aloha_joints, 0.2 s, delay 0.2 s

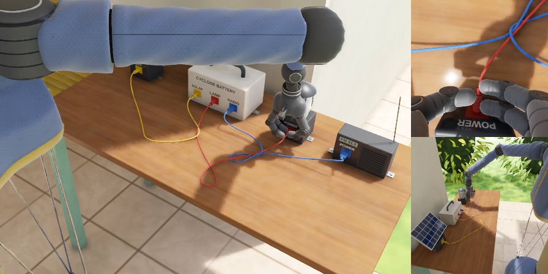R joints 88 46 -119 83 -56 0 31, 832 -434 43, 7 1 -100, -11 99 0, 4, tips 0 -16 158, 15 9 161, -15 12 159. Torso joints 846. Base. Camera -352 -986 1068, 62 47 -63, 61 -79 2
[1.536, 0.806, -2.076, 1.441, -0.980, -0.002, 0.544, 0.03, 0.000, -0.016, 0.158, 0.015, 0.009, 0.161, -0.015, 0.012, 0.159, 0.846, 0.000, 0.000, 0.000]

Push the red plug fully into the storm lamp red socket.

[1.538, 0.806, -2.076, 1.443, -0.983, -0.002, 0.545, 0.00, 0.000, -0.007, 0.154, 0.015, -0.001, 0.157, -0.015, 0.005, 0.157, 0.846, 0.000, 0.000, 0.000]
